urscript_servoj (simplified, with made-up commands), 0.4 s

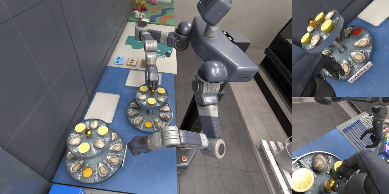R joints 29 86 -79 120 93 -64 -2, 287 39 266, 1 2 -100, -5 100 2, 0, tips 16 45 121, 24 57 125, 6 52 123, -10 40 66, -21 39 59. L joints 95 46 -63 109 66 -89 -24, 392 389 188, 0 0 -100, -94 34 0, 43, tips 14 -18 124, 24 -76 125, 6 -76 126, -10 -40 66, -21 -39 59. Torso joints 615. Base. Camera 442 713 910, -12 -67 -73, -99 10 6
right: servoj([0.4989, 1.4964, -1.3709, 2.0940, 1.6236, -1.1190, -0.0370])
right: rq_move(255)
right: set_thumb([0.016, 0.045, 0.121])
right: set_index([0.024, 0.057, 0.125])
right: set_middle([0.006, 0.052, 0.123])
right: set_ring([-0.010, 0.040, 0.066])
right: set_little([-0.021, 0.039, 0.059])
left: servoj([1.6509, 0.8060, -1.0933, 1.9056, 1.1590, -1.5570, -0.4193])
left: rq_move(140)
left: set_thumb([0.014, -0.018, 0.124])
left: set_index([0.024, -0.076, 0.125])
left: set_middle([0.006, -0.076, 0.126])
left: set_ring([-0.010, -0.040, 0.066])
left: set_little([-0.021, -0.039, 0.059])
set_torso([0.615])
set_base([0.000, 0.000, 0.0000])

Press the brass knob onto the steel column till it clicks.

right: servoj([0.5039, 1.4668, -1.4212, 2.0933, 1.5857, -1.1072, -0.0508])
right: rq_move(185)
right: set_thumb([0.012, 0.019, 0.127])
right: set_middle([0.007, 0.065, 0.129])
right: set_little([-0.021, 0.039, 0.060])
left: servoj([1.6418, 0.8142, -1.0884, 1.8999, 1.1627, -1.5580, -0.4141])
left: set_thumb([0.015, -0.019, 0.124])
left: set_index([0.023, -0.076, 0.125])
set_torso([0.613])
set_base([0.000, 0.000, 0.0003])
